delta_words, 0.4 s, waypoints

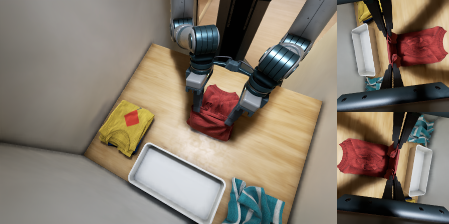R 31 635 233, -6 90 -42, -42 -41 -81, 4. L 141 636 178, -30 91 -30, 41 41 82, 4. Camera 812, -12 94 33, 99 12 0

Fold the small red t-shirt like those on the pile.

R right 27 down 28 away 50 tipaway 0 close 1 L right 28 down 26 away 50 tipaway 0 close 2
